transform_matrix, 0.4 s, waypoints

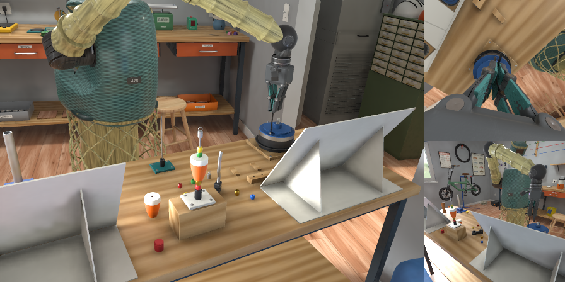R 683 308 183, 0 1 -100, -97 -26 0, 3. Camera 1502 -578 613, -72 54 -44, 58 81 5
matrix: 0.262 -0.965 0.003 0.683 -0.965 -0.262 0.009 0.308 -0.008 -0.005 -1.000 0.183; gripper: 0.003

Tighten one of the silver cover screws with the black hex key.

matrix: 0.097 -0.995 0.005 0.684 -0.995 -0.097 -0.003 0.309 0.004 -0.004 -1.000 0.180; gripper: 0.028
